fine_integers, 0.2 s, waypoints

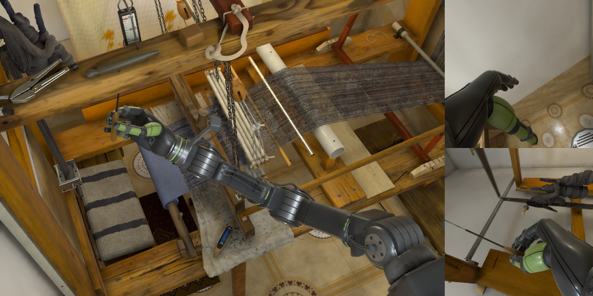R 478 -638 1364, 75 12 65, 16 -99 0, 9, tips 16 35 125, 22 60 126, 5 57 124, -9 32 89, -28 70 109. L 295 -6 1556, 0 0 -100, -100 0 0, 96, tips 15 12 123, 21 -106 124, 4 -106 125, -13 -107 122, -28 -104 102. Camera 523 16 2174, -22 -52 -83, -92 40 0
47766,-63794,136403,-12444,-1038,-27200,880,1569,3473,12525,2197,5963,12609,455,5742,12424,-929,3154,8948,-2762,6976,10941,29549,-602,155583,-22197,22214,9,9600,1502,1195,12310,2112,-10563,12425,396,-10616,12531,-1257,-10692,12153,-2816,-10435,10223

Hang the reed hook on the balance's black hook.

48700,-62334,135135,-12444,-1031,-27203,0,1482,4182,12323,2177,5716,12545,471,5348,12253,-930,3162,9003,-2745,6945,10938,29546,-626,155572,-22197,22215,-7,9600,1502,1195,12310,2112,-10563,12425,396,-10616,12531,-1257,-10692,12153,-2817,-10435,10224
